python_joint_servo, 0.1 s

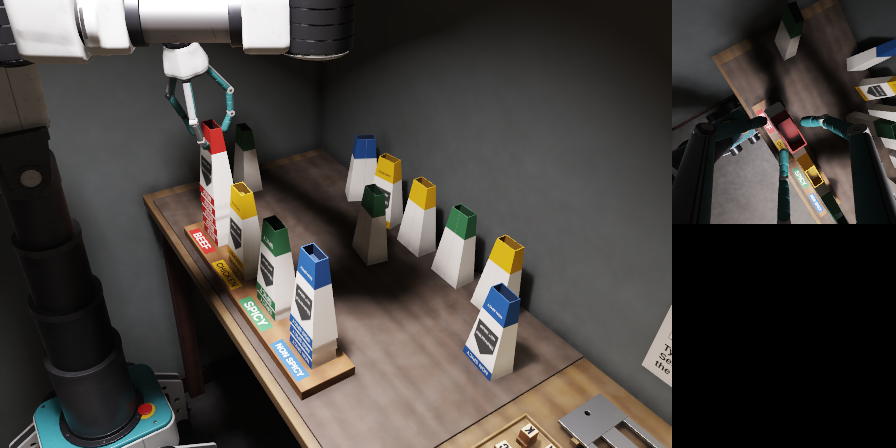R joints 91 33 -95 131 -105 84 -20, 338 -22 1084, 20 7 -98, 49 -87 4, 57, tips 0 -36 200, 30 18 199, -30 17 200. Torso joints 517. Base. Camera -37 -1039 1616, 46 67 -58, 84 -55 3
arm.servo_j([1.582, 0.576, -1.654, 2.294, -1.830, 1.468, -0.354])
arm.gripper.move(0.057)
arm.move_thumb(0.000, -0.036, 0.200)
arm.move_index(0.030, 0.018, 0.199)
arm.move_middle(-0.030, 0.017, 0.200)
torso.move(0.517)
base.move(0.000, 0.000, 0.000)

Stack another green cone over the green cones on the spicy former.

arm.servo_j([1.589, 0.574, -1.645, 2.296, -1.818, 1.474, -0.352])
arm.gripper.move(0.068)
arm.move_thumb(0.000, -0.041, 0.200)
arm.move_index(0.036, 0.020, 0.199)
arm.move_middle(-0.036, 0.020, 0.199)
